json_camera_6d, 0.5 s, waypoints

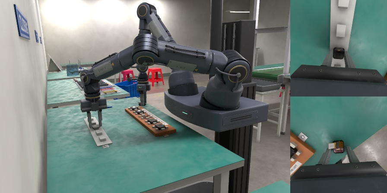R -9 35 1396, 4 97 24, 26 -24 94, 48. L -229 129 1025, 4 97 24, 92 -13 37, 34. Base. Camera 388, -4 -97 -24
{"right": {"position": [-0.009, 0.035, 1.396], "rotation": [-0.965, -0.023, 0.261, 0.259, -0.242, 0.935], "gripper": 0.048}, "left": {"position": [-0.229, 0.129, 1.025], "rotation": [-0.390, -0.205, 0.898, 0.920, -0.130, 0.370], "gripper": 0.034}, "base": [0.000, 0.000, 0.000]}

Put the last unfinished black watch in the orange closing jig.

{"right": {"position": [-0.009, 0.035, 1.397], "rotation": [-0.965, -0.023, 0.261, 0.258, -0.242, 0.935], "gripper": 0.029}, "left": {"position": [-0.229, 0.128, 1.025], "rotation": [-0.390, -0.204, 0.898, 0.920, -0.130, 0.370], "gripper": 0.029}, "base": [0.000, 0.000, 0.000]}
